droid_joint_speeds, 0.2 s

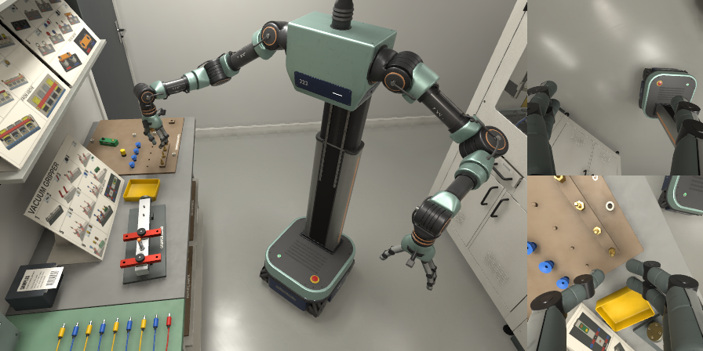R joints 15 51 68 -129 92 60, 447 -587 141, -1 4 -100, -23 97 4, 25, tips 0 -21 145, 12 20 146, -12 21 146. L joints -13 64 100 -118 82 -81, 378 502 138, 0 0 -100, 0 -100 0, 126, tips 0 75 145, 12 -74 147, -12 -74 147. Torso joints 880. Base. Camera 1121 532 1046, -59 -46 -66, -63 78 1

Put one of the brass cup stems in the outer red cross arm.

[-0.03, 0.02, 0.04, 0.03, -0.01, 0.02, 0.80, 0.000, 0.000, 0.000, 0.000, 0.000, 0.000, 0.000, 0.000, 0.000, -0.04, 0.04, 0.02, 0.03, -0.04, 0.02, 0.00, 0.000, 0.000, 0.000, 0.000, 0.000, 0.000, 0.000, 0.000, 0.000, 0.000, 0.000, 0.000, 0.00]
